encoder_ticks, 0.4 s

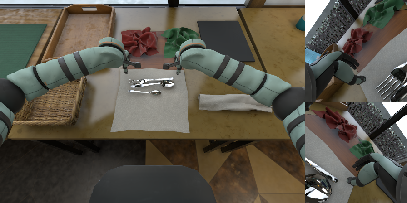R joints 60 37 -54 93 54 -89 89, 592 -108 34, 0 0 -100, 100 0 0, 31, tips 13 17 105, 18 61 106, 4 62 106. L joints 65 40 -60 92 56 -84 91, 596 113 35, 0 0 -100, -100 0 0, 32, tips 13 -17 105, 18 -62 105, 3 -61 105. Torso joints 193. Base. Head 0 52. Camera 164 0 542, 46 0 -89, 0 -100 0
2734,2472,1432,3103,2662,1041,3059,31,13,17,105,18,61,106,4,62,106,2783,2507,1361,3096,2689,1089,3084,32,13,-17,105,18,-62,105,3,-61,105,193,0,0,2048,2048,2634

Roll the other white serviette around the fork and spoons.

2740,2479,1420,3102,2667,1052,3061,32,13,17,105,18,61,106,4,62,106,2781,2507,1360,3096,2686,1091,3084,32,13,-16,105,18,-62,105,3,-62,105,193,0,0,2048,2047,2634
